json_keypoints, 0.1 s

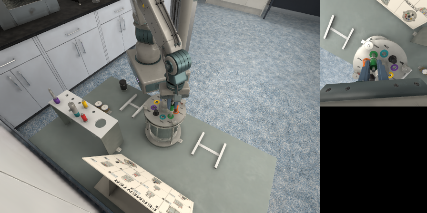R 111 458 297, 0 0 -100, 96 -28 0, 17. Base. Camera 343 852 840, -26 -58 -77, -93 38 3
{"arm": {"points": [110.7, 458.4, 416.6, 93.0, 463.2, 296.6, 128.1, 453.1, 296.6]}, "base": [0.0, 0.0, 0.000]}

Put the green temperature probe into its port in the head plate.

{"arm": {"points": [111.0, 458.2, 385.4, 101.8, 460.9, 265.4, 121.1, 455.3, 265.5]}}
